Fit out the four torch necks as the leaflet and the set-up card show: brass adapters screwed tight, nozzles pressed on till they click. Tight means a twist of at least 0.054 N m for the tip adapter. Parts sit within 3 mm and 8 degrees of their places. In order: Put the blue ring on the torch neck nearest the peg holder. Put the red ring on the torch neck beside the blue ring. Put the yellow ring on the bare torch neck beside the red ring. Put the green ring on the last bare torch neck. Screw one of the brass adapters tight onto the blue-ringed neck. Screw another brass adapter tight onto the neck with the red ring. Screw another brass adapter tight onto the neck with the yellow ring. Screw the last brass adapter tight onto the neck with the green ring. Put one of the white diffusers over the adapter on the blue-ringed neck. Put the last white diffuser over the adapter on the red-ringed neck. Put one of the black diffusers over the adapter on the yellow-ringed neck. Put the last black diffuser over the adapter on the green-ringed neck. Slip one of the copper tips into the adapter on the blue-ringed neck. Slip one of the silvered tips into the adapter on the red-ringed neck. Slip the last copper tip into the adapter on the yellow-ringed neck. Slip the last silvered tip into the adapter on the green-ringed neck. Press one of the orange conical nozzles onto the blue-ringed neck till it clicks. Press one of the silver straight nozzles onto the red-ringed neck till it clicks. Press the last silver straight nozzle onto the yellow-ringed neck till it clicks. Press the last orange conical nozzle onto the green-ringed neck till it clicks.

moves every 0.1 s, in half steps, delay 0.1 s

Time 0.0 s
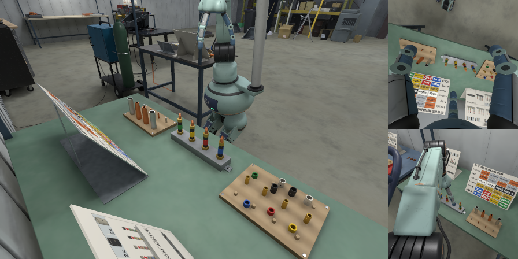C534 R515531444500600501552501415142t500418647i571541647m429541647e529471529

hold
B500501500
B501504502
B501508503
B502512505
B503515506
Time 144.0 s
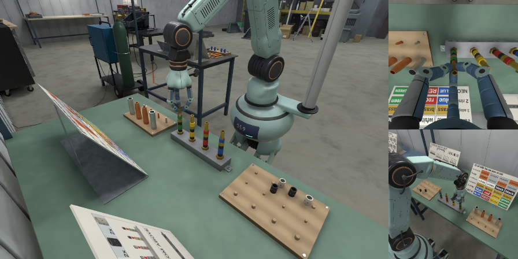C534 R487586418500600500527500404007t500490646i512507646m490506646e550476454

R501510502
R500506500
R500502500
hold
hold
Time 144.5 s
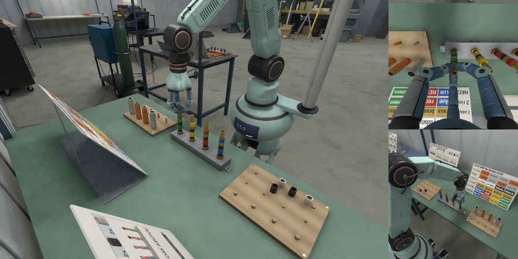C534 R487588418500600500527500404007t500490646i512506646m491506646e549477453

R500502500500544500500i484492491m514493492
R500502500500586500500t501511494i483491490m515493491
R502502499499600498500i483492490m515492491
R502502499497600500500t501512494
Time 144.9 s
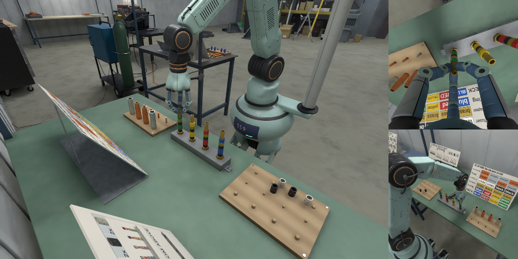C534 R487588418500600500486500401007t500490646i512506646m491506646e549477453

R500502497498600501500
R500502497500600500500
R500502497499600498500
R499502496499602498500
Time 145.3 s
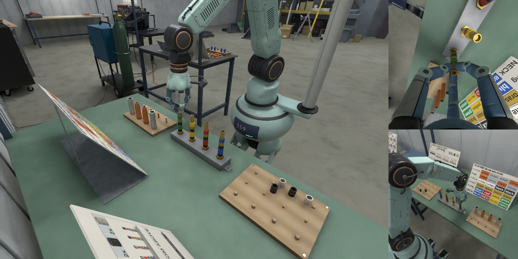C534 R487588418500600500421500439007t500490646i512506646m491505646e550477453

R498502497500600500500
R498502497498602501500
R498502497498602501500
R497502500498602501500
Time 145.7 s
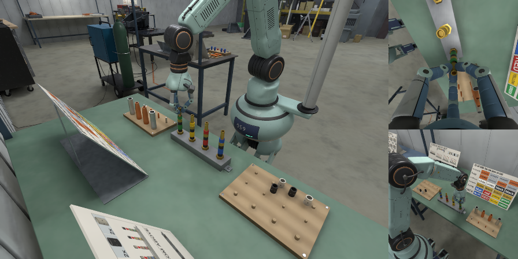C534 R487588418500600500401500510007t500490646i512506646m490505646e550477453

R497502500498602501500
R497502500499602498500
R497502500499602498500
R497502500500600500500
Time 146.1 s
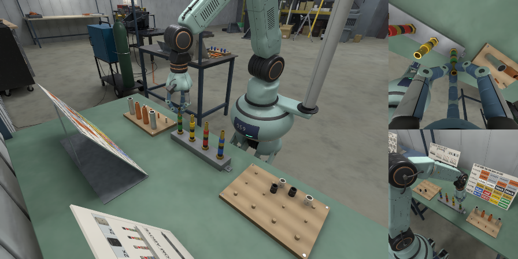C534 R487588418501600500436500577007t500490646i512506646m490505646e550477453

R497502500498602501500t501512494i483494491
R496502501498600501500
R497502502500602500500
R497502502500602500500
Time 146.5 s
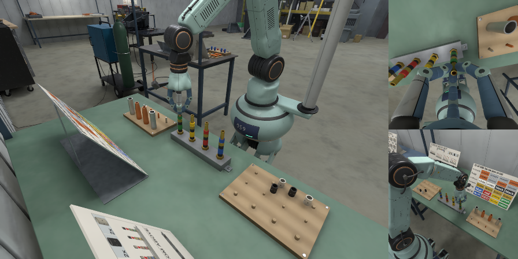C534 R487588417500600500508500600007t500490647i511506646m490505646e550477453

R498502501500600500500
R500502503500594500500t501509495i487495493m512494493
R500502503500562500500t500503499i495498498m504498498
R500502503500518500500t500499500i501500500m499501500
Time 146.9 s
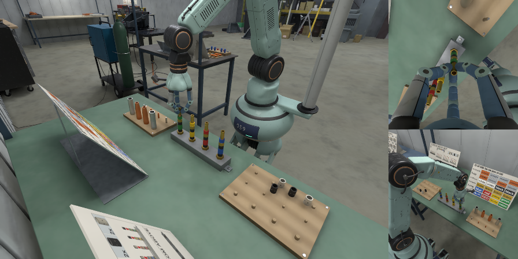C534 R487588417500600500571500570007t500490647i511506646m490505646e549477453

R500502503500462500500t500497500i503502500m497502500
R500502503502412499500t500495500i504503500m496502500
R498502501503392500500t500493499i506504500m495503500
R500500500501392502500t500493499i502502500m497503500
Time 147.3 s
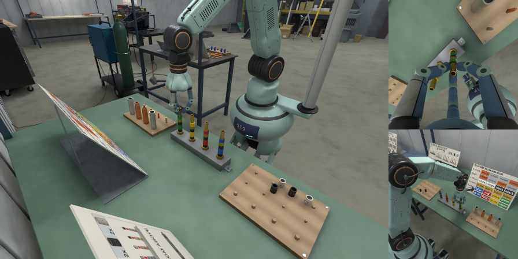C534 R487589418500600500539500592015t500485647i514508646m487507646e549477453

R500500500500392500500t500497500i501500501
R500500500500390500500
R500500500500390500500
R500500500500392500500
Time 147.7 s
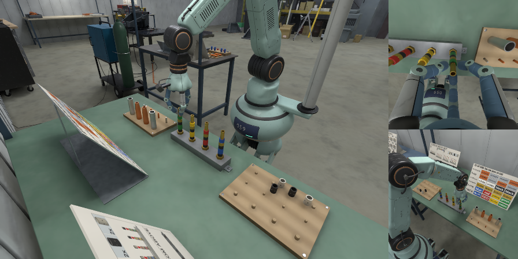C534 R487589418500600500457500591021t500481647i516509647m484509646e549477453

R500500500500392500500
R500500500500392500500
R500500500501392502500
R500500500501392502500
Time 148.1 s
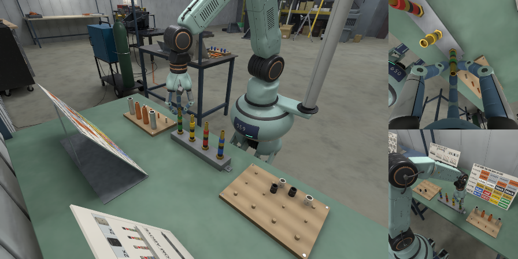C534 R487589418500600500404500530021t500481647i516509647m484509646e549477453

R500500500502390499500
R500500500502390499500
R500500500500392500500
R500500500500392500500
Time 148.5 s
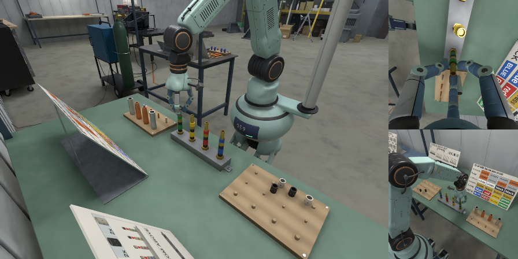C534 R487589418500600500414500449021t500481647i516509647m484509646e549477453

R500500500501390502500
R500500500501390502500
R500500500500390500500
R500500500502390499500
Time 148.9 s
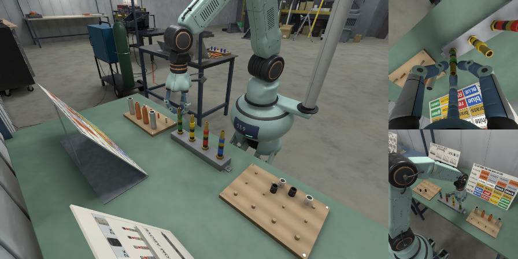C534 R487588418500600500480500402021t500481647i516509647m484509646e550477453

R500500500503392500500
R500500500501390502500
R500500500500388500500
R500500500500390500500
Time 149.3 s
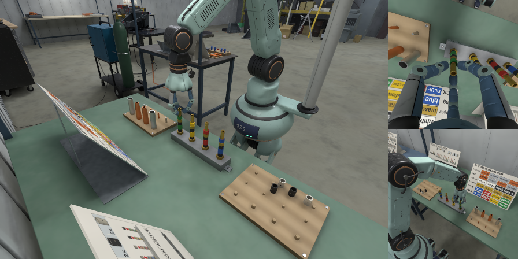C534 R487588418500600500559500419021t500481647i516509647m484509646e549477453

R500500500501390502500
R500500500501390502500t500505500i495498500m503498501
R500500500500392500500
R500500500500398500500t500505500i495497500m504498500
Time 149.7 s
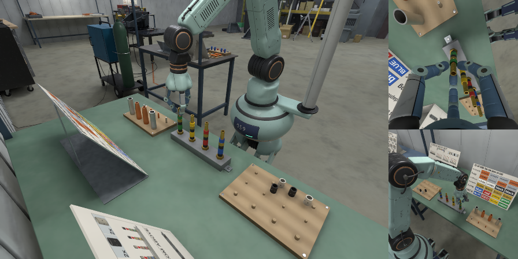C534 R487589418500600500599500490018t500483647i515508647m485509647e549477453

R500500500500436500500t500505500i495497500m505497500
R500500500500480500500t500505500i495497500m505497500
Rt500503500i499499499m505497500
Rt500503498i495497497m504497497
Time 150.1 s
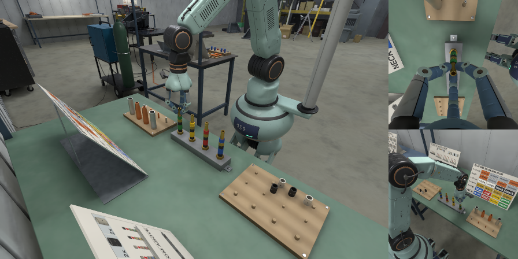C534 R487588418500600500596500528009t500488647i511506648m489507648e549477453

R500502500500508500500t500508495i488493493m510494493
R500502500500546500500t500510494i486492491m512493491
R500500500500588500500i487492492m512493493
R500498500500604500500i487492492m512493493
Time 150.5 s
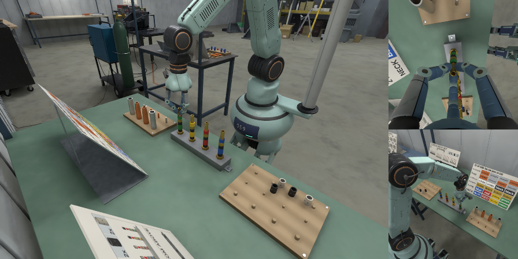C534 R487589418500600500600500505007t500489646i510506647m490506646e549477453

R500498500500610500500t500511495i485492491m514492492
R500498500500610500500t500512494i483491490m515491491
R500498500500608500500i483491489m516490490
R500500500497608500500t500512493
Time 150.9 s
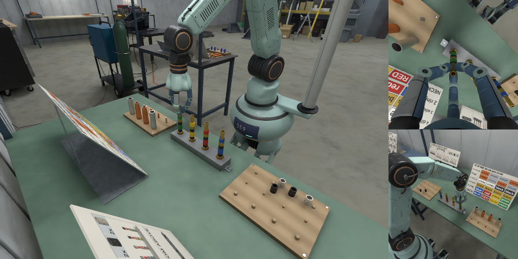C534 R487589418500600500571500429007t500489646i510505647m490506646e549477453

R500500500497610500500
R500498500500612500500
R499498498500610500500
R500498500499606498500
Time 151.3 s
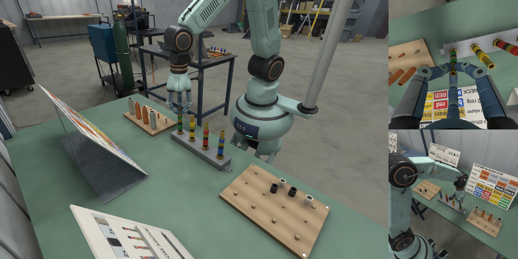C534 R487589418500600500495500400007t500489646i510505647m490506646e549477453

R500498500499608498500
R500500500500608500500
R500498500498612501500
R500498500498608501500
